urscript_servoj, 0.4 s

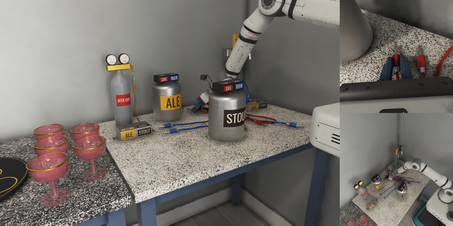R joints -11 66 83 122 21 39, 784 203 22, 58 41 -70, 58 -81 -1, 15. Torso joints 550. Camera -240 733 375, 89 -34 -31, -37 -93 -4
servoj([-0.1836, 1.1555, 1.4434, 2.1262, 0.3643, 0.6720])
rq_move(219)
set_torso([0.550])

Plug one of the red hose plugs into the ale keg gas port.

servoj([-0.2119, 1.0381, 1.5066, 2.0970, 0.2426, 0.5613])
rq_move(254)
